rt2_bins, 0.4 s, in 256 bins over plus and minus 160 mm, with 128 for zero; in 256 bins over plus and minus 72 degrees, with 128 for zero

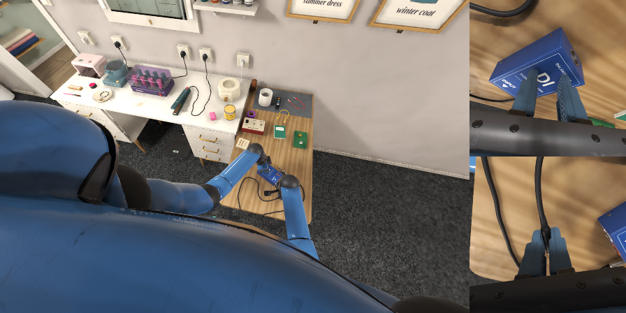R 420 -109 760, 8 -8 -99, 73 68 0, 11. L 534 14 781, 18 -34 -92, 88 47 0, 29. Base. Camera 84 25 1656, 45 18 -87, 38 -93 0

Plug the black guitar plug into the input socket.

0 150 96 130 124 128 178 255 128 128 128 128 128 128 176 128 128 128
